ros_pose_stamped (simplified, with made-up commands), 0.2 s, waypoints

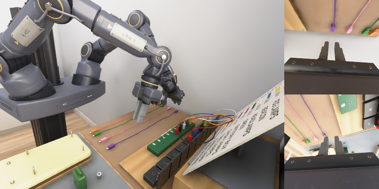R 538 -31 131, -14 -25 -96, 87 -49 0, 16. L 573 361 70, 15 67 -72, -98 22 0, 16. Base. Camera 760 -419 382, -45 83 -34, 86 50 7
right_pose: {position: {x: 0.5384, y: -0.0309, z: 0.1305}, orientation: {x: 0.854, y: 0.500, z: -0.126, w: 0.074}}
right_gripper: {position: 0.0158}
left_pose: {position: {x: 0.5734, y: 0.3608, z: 0.0696}, orientation: {x: -0.580, y: 0.725, z: 0.232, w: 0.289}}
left_gripper: {position: 0.0158}
base: {forward: 0.0000, left: 0.0000, turn_left: 0.000}

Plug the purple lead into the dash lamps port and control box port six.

right_pose: {position: {x: 0.5161, y: -0.0460, z: 0.1172}, orientation: {x: 0.821, y: 0.525, z: -0.187, w: 0.122}}
left_pose: {position: {x: 0.5722, y: 0.3613, z: 0.0635}, orientation: {x: -0.576, y: 0.726, z: 0.232, w: 0.296}}
